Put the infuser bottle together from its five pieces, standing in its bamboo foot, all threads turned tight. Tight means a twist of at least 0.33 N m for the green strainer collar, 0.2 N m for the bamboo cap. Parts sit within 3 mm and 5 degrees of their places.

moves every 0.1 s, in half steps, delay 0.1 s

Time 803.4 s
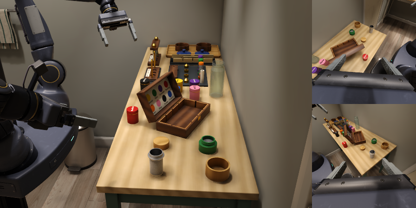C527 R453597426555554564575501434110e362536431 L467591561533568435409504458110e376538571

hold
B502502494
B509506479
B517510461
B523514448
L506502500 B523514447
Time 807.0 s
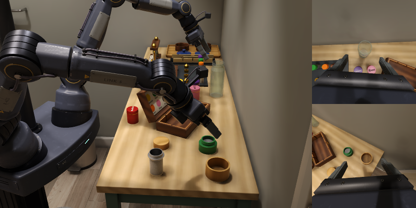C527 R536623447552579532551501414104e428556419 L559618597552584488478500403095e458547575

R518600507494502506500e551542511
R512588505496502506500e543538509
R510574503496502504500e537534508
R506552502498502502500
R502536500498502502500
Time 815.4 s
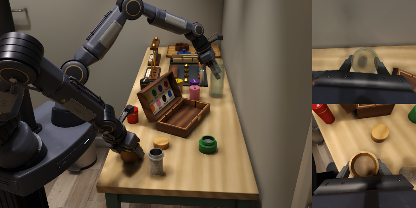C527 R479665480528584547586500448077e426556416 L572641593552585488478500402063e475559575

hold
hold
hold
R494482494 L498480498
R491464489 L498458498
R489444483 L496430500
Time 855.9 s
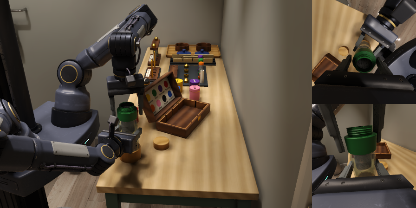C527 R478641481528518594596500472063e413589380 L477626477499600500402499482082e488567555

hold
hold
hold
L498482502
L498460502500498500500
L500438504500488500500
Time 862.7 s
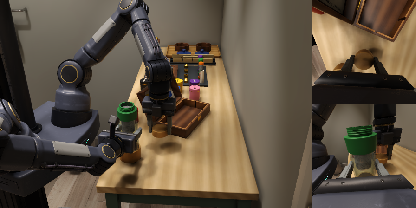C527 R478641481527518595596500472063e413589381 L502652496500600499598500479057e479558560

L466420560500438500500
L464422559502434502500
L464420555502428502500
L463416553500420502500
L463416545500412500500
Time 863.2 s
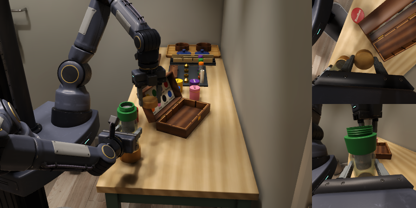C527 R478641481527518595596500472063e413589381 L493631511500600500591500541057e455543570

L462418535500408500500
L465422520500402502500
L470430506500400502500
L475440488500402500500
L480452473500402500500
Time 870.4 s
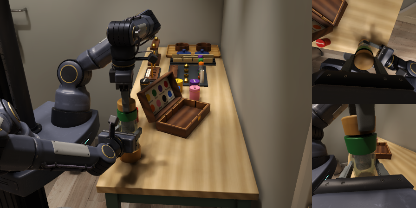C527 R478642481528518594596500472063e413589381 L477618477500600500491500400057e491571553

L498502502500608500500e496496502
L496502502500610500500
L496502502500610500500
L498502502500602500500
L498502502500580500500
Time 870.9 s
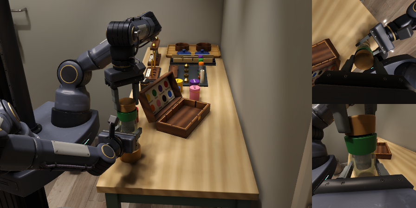C527 R478642481528518594596500472063e413589381 L477618477500600500411500455057e492574552

L498502502500554500500
L498502502500544500500e515528491
L498502502500540500500e521540485
L496502502500540500515e533580462
L496502502500528500500e531584458
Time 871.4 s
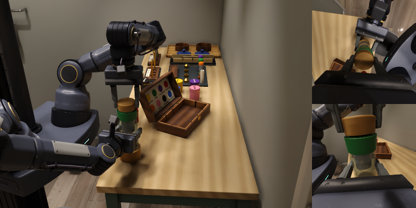C527 R478642481528518594596500472063e413589381 L477618477500600500400500510057e496582549

hold
hold
hold
hold
hold
L500498502500470500500e487464521
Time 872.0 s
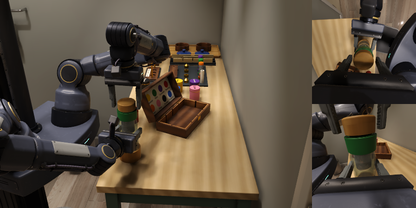C527 R478642481527518595596500472063e413589381 L476619477500600500402500522072e500592543

L498498502500430500500e465408546
L498498504500404500500e457402547
L498498502498400500500
L500498500498400500500
L498498500500400500500
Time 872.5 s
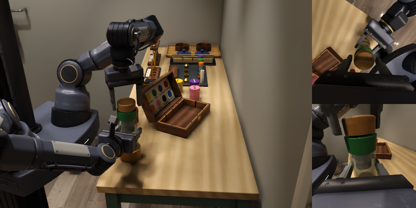C527 R478642481527518595596500472063e413589381 L476619477500600500409500459072e493575552

L498498502500398500500e477464510
L498498502500400500500
L498498502500396500500
L498498502500396498500e472466506
L498498502500398498500
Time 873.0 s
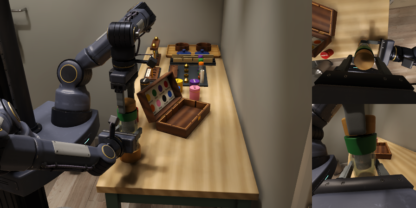C527 R478642481527518595596500472063e413589381 L477619477499600500481500402072e485564554

L498500502500398500500
L498498500498400500500
L498498500500398500500e472474500
L498498502500398500500
L500500502500396500500
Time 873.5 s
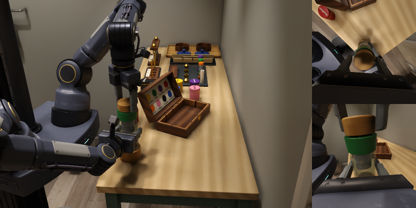C527 R478642481527518595596500472063e413589381 L476619477500600500569500428072e477555555

L498498502500398500500e476478498
L498498502500400500500
L498500502500400500500
L498498502500398500500
L498498500500400500500
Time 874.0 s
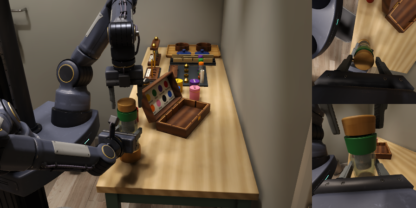C527 R478642481527518595596500472063e413589381 L477619477500600500599500516072e469549554

L498498500500398500500e482488495
L498500502500400498500
L498500502500398498500
L498498502500398500500
L498498502498396500500
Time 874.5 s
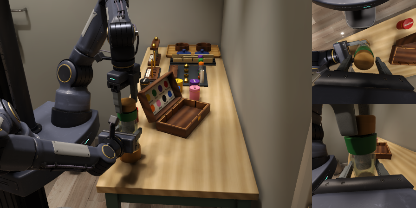C527 R478642481527518595596500472063e413589381 L476619477500600500545499590072e463544552

L498498502498398500500e488492495
L498500502500398500500
L500500502500398500500
L498498500500400500500
L498498502500400500500
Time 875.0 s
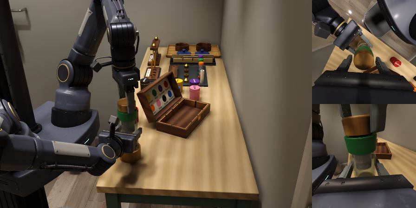C527 R478642481527518595596500472063e413589381 L477619477500600500451500587072e458542551

L498498502500398500500
L498498502500428498500
L498498502500472498500
L498500502
L498500502500500500494
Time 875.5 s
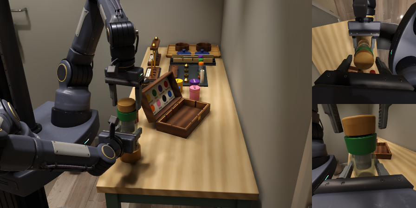C527 R478642481527518595596500472063e413589381 L476618477500600500406500535072e454540549

hold
hold
hold
hold
L498498502500500500494
hold
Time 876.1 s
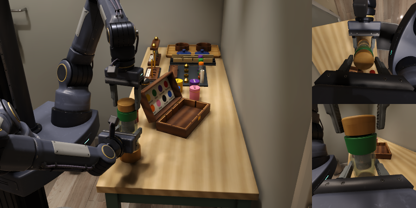C527 R478642481527518595596500472063e413589381 L476619477500600501406500535066e454540549

L498498502500500500494
hold
L498500502500500500494
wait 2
L498500502500544500500e514506505
L498500502500590500500
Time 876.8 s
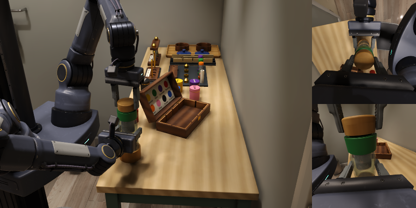C527 R478642481527518595596500472063e413589381 L477619477500600501406500534057e454540549

L498500502500606500500
L498500502500604500500
L498500500500606500500
L498500502500606500500
L498500502500604502500e524514506
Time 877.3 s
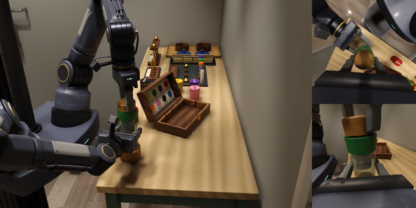C527 R478642481528518594596500472063e413589381 L477619477501600500472500596057e459542551

L498500502500608500500
L498500502500606500500
L498500502500606500500e526518504
L498500502500606500500
L498500502500604500500
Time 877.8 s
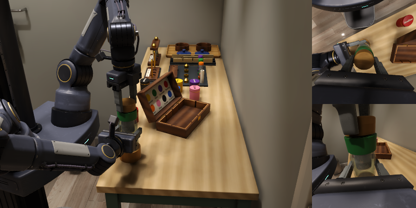C527 R478642481527518594596500472063e413589381 L477619477500600500566500575057e465545553

L498500502500606500500
L498500502502608500500e532522504
L498500502502606500500
L498500502500608500500
L498500502500606500500e532528504
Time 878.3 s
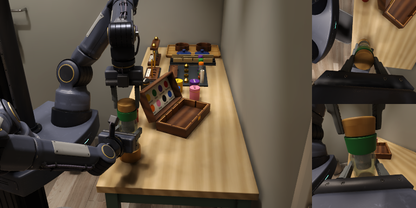C527 R478642481528518594596500472063e413589381 L477619477500600500599500486057e472550554

L498500502500604500500
L498500502500606500500
L498500502500606500500e534534500
L498500502500606500500
L498500502500604500500
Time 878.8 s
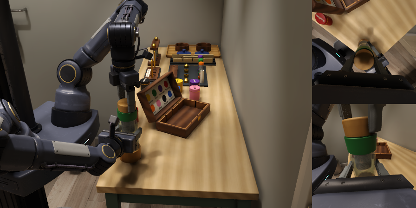C527 R478642481528518594596500472063e413589381 L476619477500600500541500409057e480558555

L498500502500608500500e534540494
L498500502500608500500
L498500502500606500500
L498500502500604500500e529542488
L498500502500604500500
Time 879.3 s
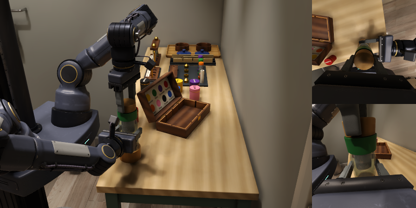C527 R478642481528518595596500472063e413589381 L477619477500600500446500416057e488568554

L498500502500604500500
L498500500500588500500e521536487
L498500500500570500500
L498500500500552500500
L496500502500538500500
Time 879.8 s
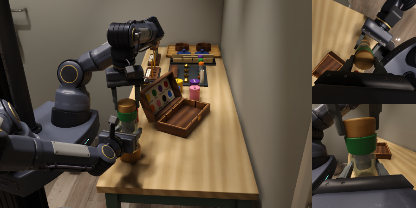C527 R478642481528517594596500472063e413589380 L477619477500600500401500486057e494578551

L496500502500528500500
L498500502500520500500
L498500502500512500500
hold
hold
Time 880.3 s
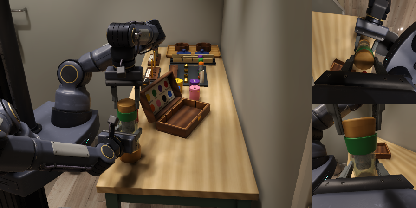C527 R478642481529518594596500471063e413590380 L477619477500600500400500508057e495580550

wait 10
R498498502500498500522 L498500500500502500521
hold
hold
hold
L498498502
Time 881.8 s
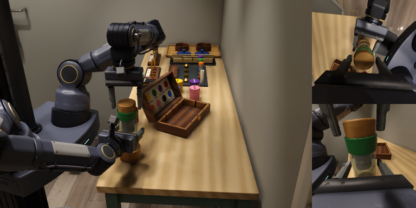C527 R478641481528517594596500472084e413589380 L477619477500600500400500509078e495580550

hold
hold
hold
R493496484 L498484502
R488492467 L498468502e496490494
R483490451 L494450504498500498500e492482499
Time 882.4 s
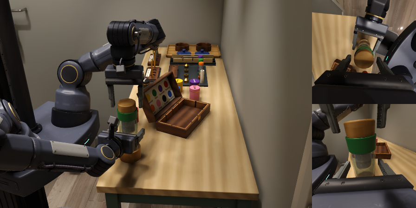C527 R477641478528518595596500472085e412588380 L477617477500600500400500510078e495579550

R480488439 L489438513494500494500e487474511
R477482431496500502500 L478438526487500489500
R477474429490500503500 L471444538481500485500
R480460439476500506500 L471454538481500485500
R485450449467500510500 L474464532485500487500
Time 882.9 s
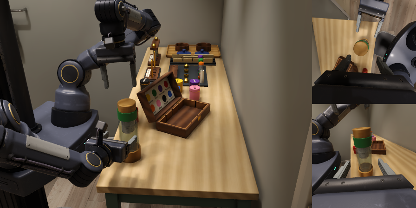C527 R472636461528523593596500472085e399577381 L472602483509599489401510509078e491572557

R487448463463500511500 L482474523489500491500
R490456473467500510500 L487480517492500495500
R493468482476500508500
R495476488484500505500
R496488494490500503500 L498500500
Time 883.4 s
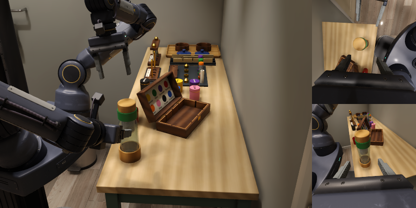C527 R469625452525551582596500471085e389553398 L468597487515597481402517508078e487569565

R498496500
hold
hold
hold
hold
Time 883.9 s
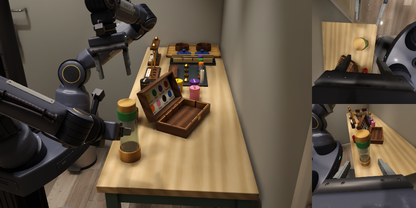C527 R469624451524553581596500471085e388551401 L468597487515597481402517508078e487569565

hold
hold
hold
hold
hold
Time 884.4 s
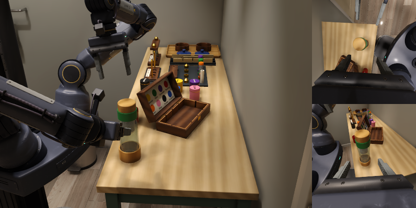C527 R469624451524553581596500471085e388551401 L468597487515597481402517508078e487569565

done
